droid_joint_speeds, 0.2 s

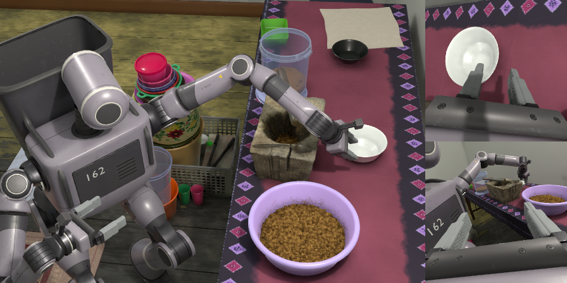R joints 48 32 -10 113 -57 77 -31, 360 -110 263, -15 99 -7, 99 15 3, 94. L joints -40 129 16 69 -91 67 45, 492 659 114, 13 62 -77, 65 -64 -41, 44. Torso joints 119. Camera 1407 -470 1492, -61 40 -68, 59 80 -5

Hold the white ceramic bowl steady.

[0.00, 0.00, 0.00, 0.00, 0.00, 0.00, 0.00, 0.00, -0.02, 0.00, 0.00, -0.02, 0.00, -0.02, -0.01, 0.53, 0.000]
